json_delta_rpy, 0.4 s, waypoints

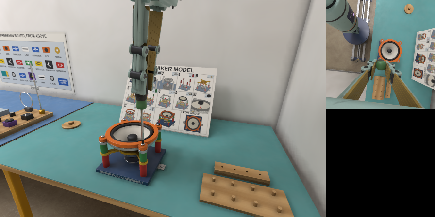R 469 -401 286, 1 12 -99, 100 -3 1, 31. Camera 96 -565 375, 89 27 -36, 30 -95 2

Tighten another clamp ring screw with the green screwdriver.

{"arm": {"position": {"x": -3.4, "y": 1.5, "z": -2.2}, "rotation": {"roll": -0.1, "pitch": 0.0, "yaw": -31.2}, "grip": 0.15}}
